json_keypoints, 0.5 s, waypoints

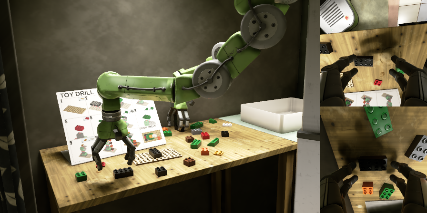R 606 -286 24, 5 11 -99, -92 40 0, 80, tips 18 -48 146, 18 48 146, -18 48 146, -18 -48 146. L 450 299 68, 11 -7 -99, 52 85 0, 80, tips 18 48 147, 18 -47 146, -18 -47 146, -18 48 146. Base. Camera -233 901 427, 61 -77 -20, -79 -62 -4
{"right": {"points": [599.8, -299.3, 143.0, 651.2, -305.7, 23.8, 559.9, -265.9, 23.9], "thumb": [17.9, -47.7, 146.2], "index": [18.4, 47.9, 146.5], "middle": [-18.4, 48.0, 146.2], "ring": [-18.4, -47.8, 146.3]}, "left": {"points": [436.5, 306.6, 187.5, 475.5, 341.2, 68.5, 423.8, 255.9, 68.5], "thumb": [18.4, 48.3, 146.7], "index": [18.4, -47.5, 146.5], "middle": [-18.4, -47.5, 146.5], "ring": [-18.4, 47.5, 146.5]}, "base": [0.0, 0.0, 0.000]}

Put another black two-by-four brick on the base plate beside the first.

{"right": {"points": [600.2, -299.4, 143.1, 635.8, -298.9, 24.0, 576.2, -272.9, 24.1], "thumb": [18.0, -30.2, 146.2], "index": [18.4, 30.8, 146.5], "middle": [-18.4, 30.0, 146.2], "ring": [-18.4, -30.7, 146.3]}, "left": {"points": [436.7, 306.5, 187.4, 475.9, 341.4, 68.4, 423.9, 255.8, 68.4], "thumb": [18.4, 48.4, 146.7], "index": [18.4, -47.7, 146.5], "middle": [-18.4, -47.7, 146.5], "ring": [-18.4, 47.7, 146.5]}, "base": [0.2, 0.1, 0.000]}
